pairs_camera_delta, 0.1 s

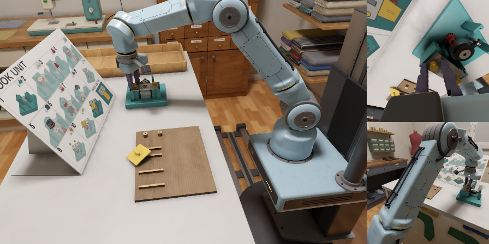R -180 -132 966, 3 81 59, 53 -51 68, 24. Camera 542, -3 -81 -59

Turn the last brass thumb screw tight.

position x=+5 y=+1 z=-2 rotation rx=-0.2 ry=-21.9 rz=-15.9
